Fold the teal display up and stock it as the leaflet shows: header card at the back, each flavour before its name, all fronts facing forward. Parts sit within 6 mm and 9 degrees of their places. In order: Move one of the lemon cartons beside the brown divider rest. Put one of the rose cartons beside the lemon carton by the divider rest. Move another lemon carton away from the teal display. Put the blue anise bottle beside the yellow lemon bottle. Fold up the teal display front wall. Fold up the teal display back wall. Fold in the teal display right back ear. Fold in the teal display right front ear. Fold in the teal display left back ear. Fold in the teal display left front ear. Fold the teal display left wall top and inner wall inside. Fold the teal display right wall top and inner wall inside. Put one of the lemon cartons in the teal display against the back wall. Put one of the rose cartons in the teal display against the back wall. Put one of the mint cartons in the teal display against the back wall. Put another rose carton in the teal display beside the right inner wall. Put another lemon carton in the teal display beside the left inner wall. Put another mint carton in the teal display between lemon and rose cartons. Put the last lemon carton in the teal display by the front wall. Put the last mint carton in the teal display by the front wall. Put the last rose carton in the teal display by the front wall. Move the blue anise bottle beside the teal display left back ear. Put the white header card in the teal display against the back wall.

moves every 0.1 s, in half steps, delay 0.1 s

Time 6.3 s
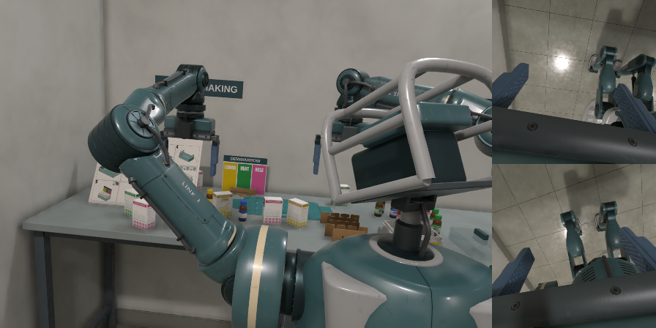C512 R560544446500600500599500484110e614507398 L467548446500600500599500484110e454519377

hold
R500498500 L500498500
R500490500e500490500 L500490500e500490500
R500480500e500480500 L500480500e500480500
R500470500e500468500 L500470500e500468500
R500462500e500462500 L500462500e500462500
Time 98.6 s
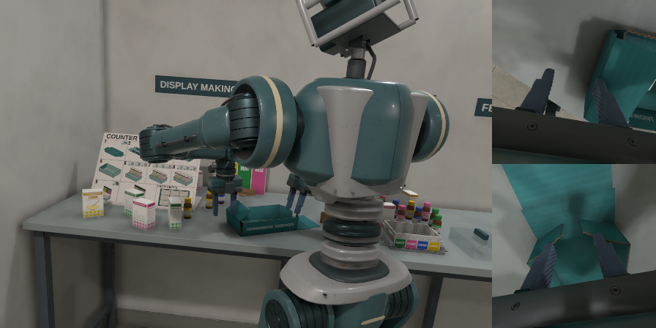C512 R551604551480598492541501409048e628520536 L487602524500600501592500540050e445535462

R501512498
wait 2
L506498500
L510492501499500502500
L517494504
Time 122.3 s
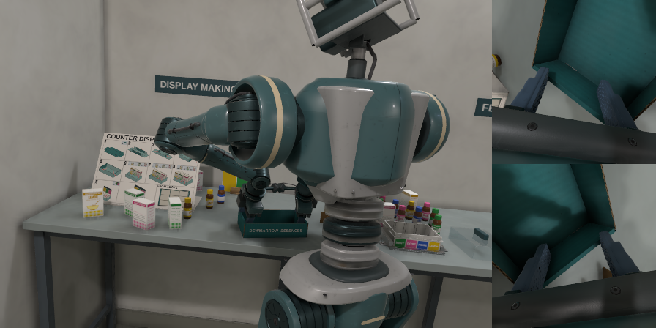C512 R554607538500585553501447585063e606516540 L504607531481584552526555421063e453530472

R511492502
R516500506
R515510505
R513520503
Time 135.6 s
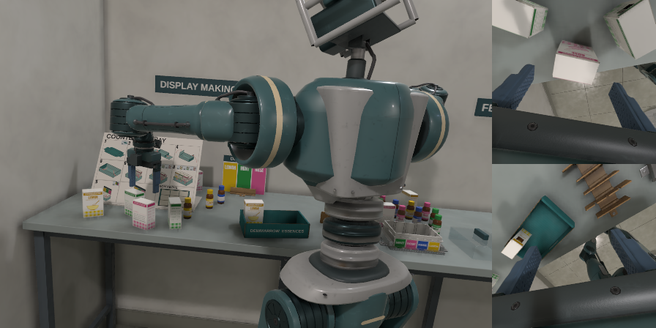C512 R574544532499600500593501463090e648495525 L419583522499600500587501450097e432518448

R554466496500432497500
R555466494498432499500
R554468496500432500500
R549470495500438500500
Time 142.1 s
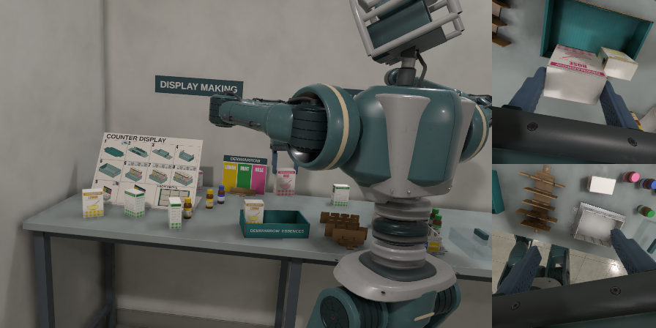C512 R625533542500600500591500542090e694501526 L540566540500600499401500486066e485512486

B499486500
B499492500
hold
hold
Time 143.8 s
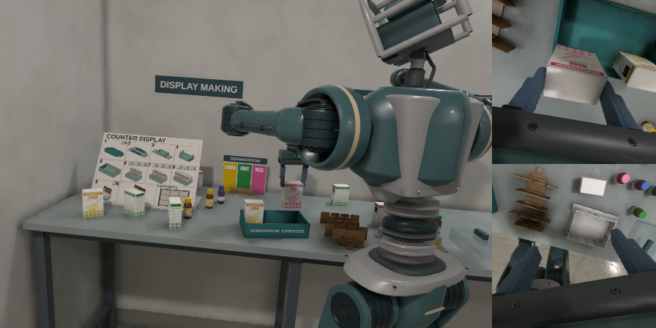C512 R630533543500600500591500542090e700501528 L546580543499600500401499486066e494519489

L503558500e507526501
L504558501e509524502
L506548500e509522502
L503534500e506516502
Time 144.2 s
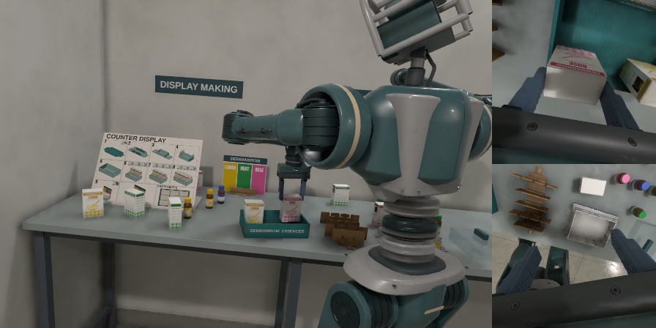C512 R630533543500600500591500542090e700501528 L547592543499600499401499486066e496525490

L500518500
L500506500500500500512
hold
L500500500
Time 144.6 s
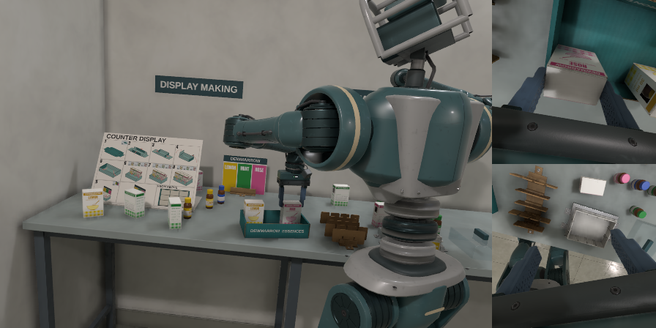C512 R630533543500600500591500542090e700501528 L547597543499600500401499486070e496527490

hold
hold
R492522530500504500507 L500462500500498500500
R487546565500510500500 L497426497500494500512
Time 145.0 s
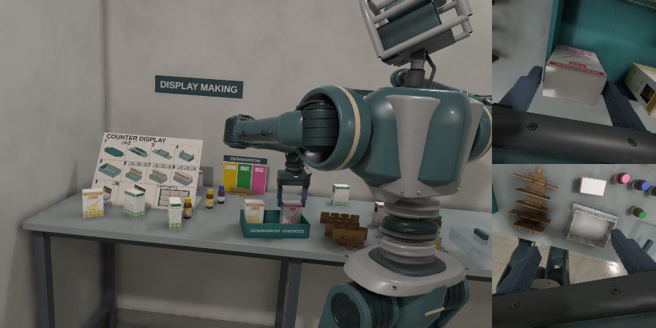C512 R630533544500600500591500542091e700501528 L547597543499600499401499486078e496527490

R481564589500512500500 L486412485500472500500
R479572601500514500500 L475422468500450500500
R477576607500516500500e463508534 L466438460500436500500
R477576610503516500500e456506536 L465456457497432500500
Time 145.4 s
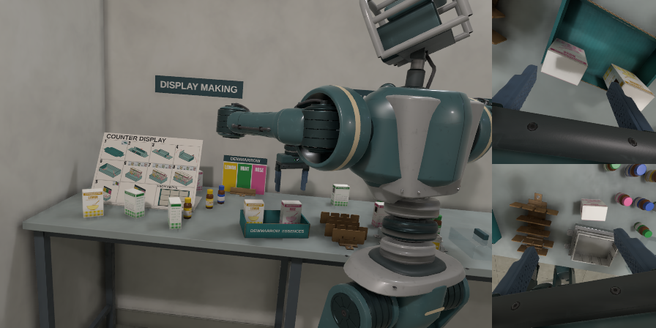C512 R626547563500600499594500533097e695504533 L544579539499600500407500462090e491520487

R477578610503514500500 L467466459497432500500
R479578608503516500500 L467468459499432502500e463476463
R477578610503516500500 L467466459499432502500
R477576610503516500500 L465468457497432500500
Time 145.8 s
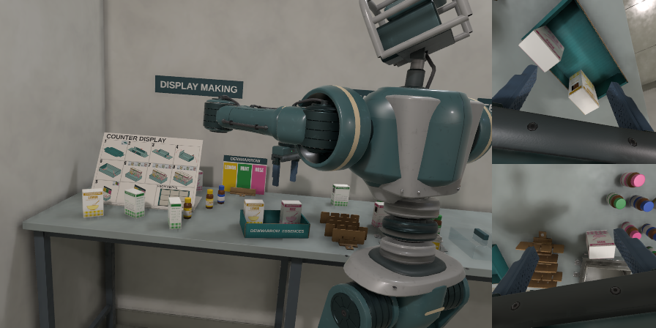C512 R621562585500600499597500522097e685506541 L536572530499600500437500422090e483515479

R474576610502514501500 L467466459498430499500
R477576607502514501500 L467468459500430500500
R479568595503514500500 L467466459499432502500
R483554578503512500500 L465468457497432500500
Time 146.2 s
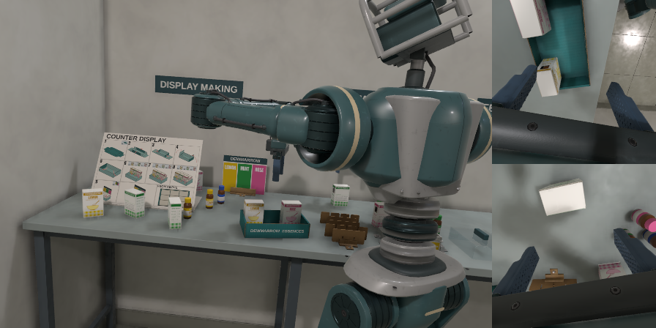C512 R617578607500600499599500512097e667513550 L529565521500600501482500402090e476512470

R489532546 L465468457497432500500
R494512519 L467466456497432500500e478480452
R499500504 L468466457499432502500e481478452
L467466459500432500500e482482448
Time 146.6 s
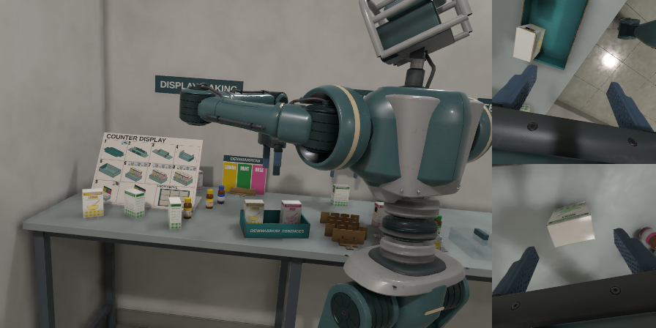C512 R615584615500600500600500508097e654518552 L522558512500600500531500405090e470509460

L467470459498432499500e483486446
L466468460498432499500
L467466459499432502500
L467466459499432502500
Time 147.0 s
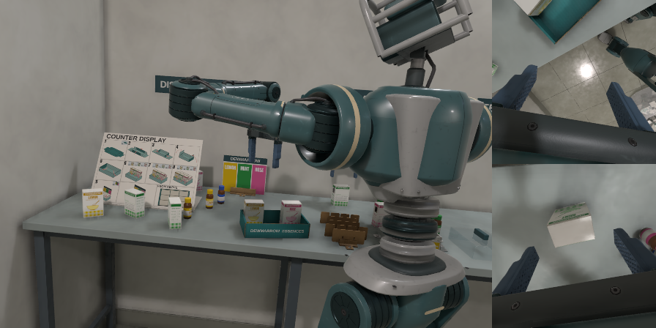C512 R615584616500600500600500508097e654518552 L515551503500600500573500432090e466505448

L467466459497432500500
L465468457497432500500
L467468459500432500500
L467468459500432500500
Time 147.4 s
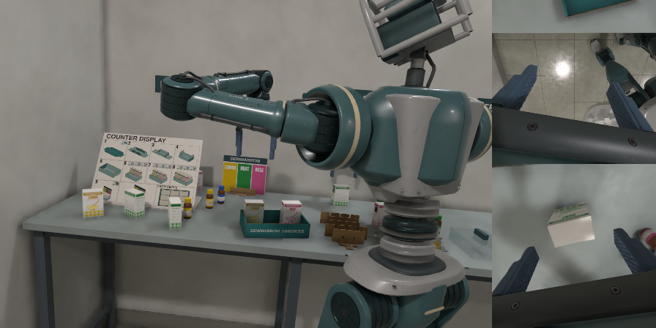C512 R615584616500600500600500508097e654518552 L508544494500600500597500475090e464504436

L467466459497432500500
L467468459497432500500
L469470463500438500500
L475476468500448500500
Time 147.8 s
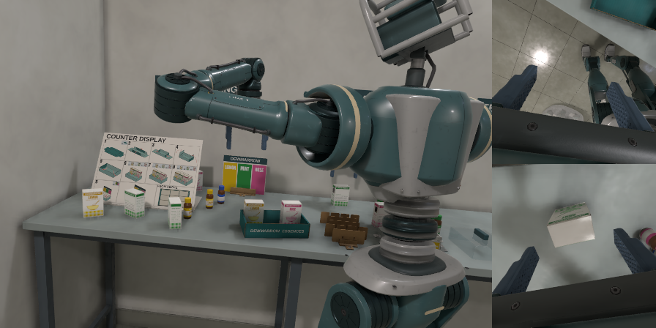C512 R615584616500600500600500508097e654518552 L501537485500600500597500524090e464504425

L484486481497470500500
L494494495497488500500
hold
L502500501
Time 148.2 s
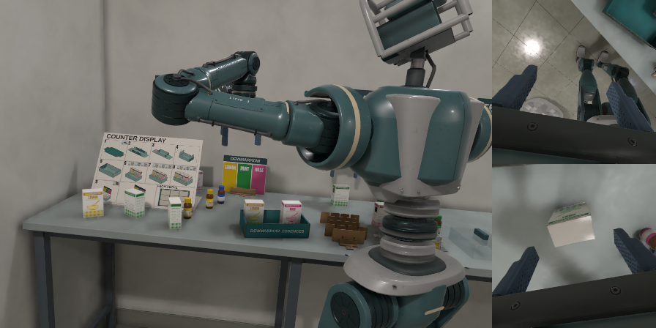C512 R615584616500600500600500508097e654518552 L498534482500600500590500543090e464504420

R500502500500500500494
R497522500
R496544502500498500490
R496554502
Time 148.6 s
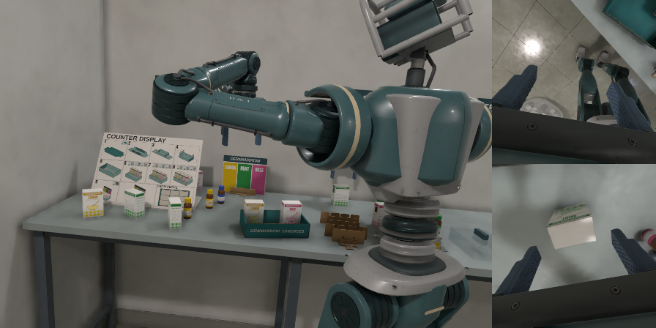C512 R614587615500600500600500508087e654519552 L498534482500600500591500543090e464504420

R499548502500498500478
R499530502
R500512500
hold
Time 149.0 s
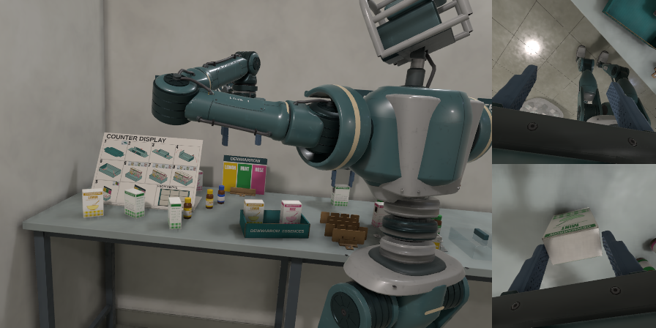C512 R614595616500600500600500509066e651524552 L498534482500600500591500542090e464504420

hold
hold
R500464500
R500424500
R499388502
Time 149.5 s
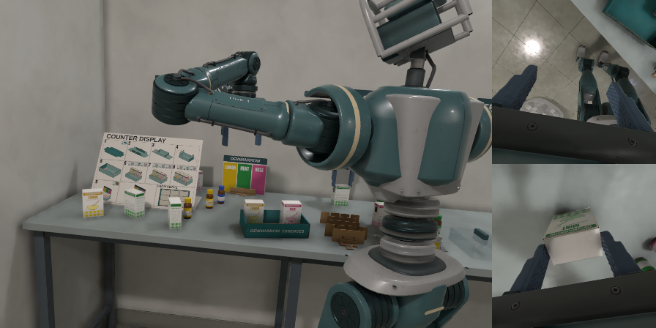C512 R614593616500600500600500510066e651522552 L498534482500600500591500542090e464504420

R495376496500504500500
R480384483500522500500
R461406466500540500500
R447446452498556499500e500464497
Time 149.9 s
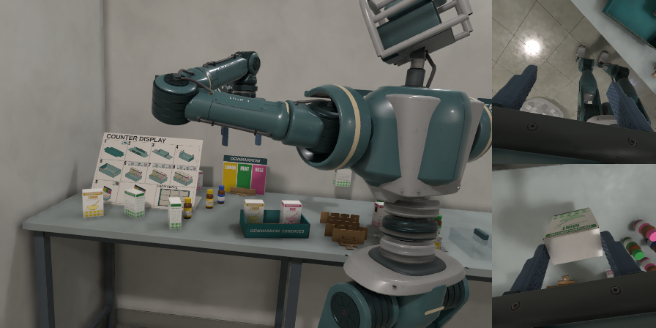C512 R612569614500600501600500503066e655511552 L498534482500600500591500542090e464504420

R439480445498564499500 Le501494496
R436500443500568500500
R433502443500570503500 L500500500
R434502441499570502500
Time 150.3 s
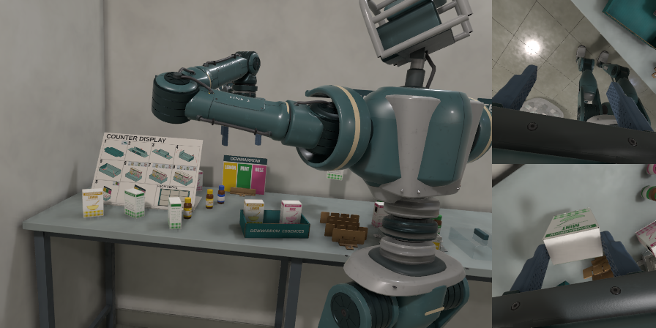C512 R600562604501600500592499461066e655506552 L498534482500600500591500542090e464503420

R434502441500570500500
R436502443500570500500
R436502443500570500500
R436502443499570502500
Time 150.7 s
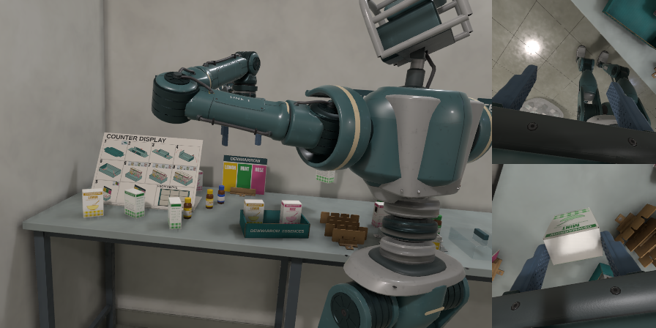C512 R586562591501600500561500421066e651505552 L498534482500600500591500542090e464503419

R434504441499570502500
R434504441500570500500e456490499
R436502443500570500500e452488498
R436502443500568500500e451488495
